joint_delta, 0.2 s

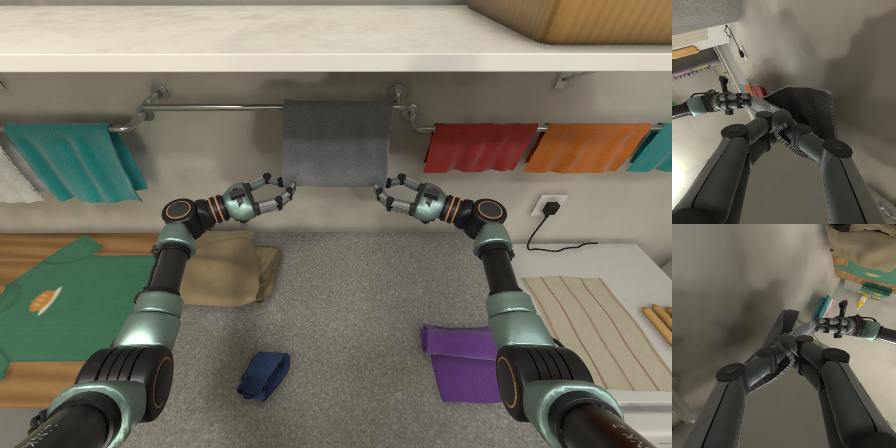R joints 38 9 61 96 -67 167, 714 -106 463, 45 89 4, -82 44 -37, 0, tips 0 -5 146, 12 3 146, -12 5 147. L joints 38 9 61 96 -67 167, 715 110 464, 46 -89 4, 82 44 37, 0, tips 0 6 146, 12 -3 147, -12 -4 147. Torso joints 876. Base. Head 0 43. Camera 138 0 883, 73 0 -68, 0 -100 0

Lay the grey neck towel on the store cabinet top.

R489513542503457488500t500531478i500478487m500473485 L489514543503457489500t500468479i500526484m500525485 B500500500
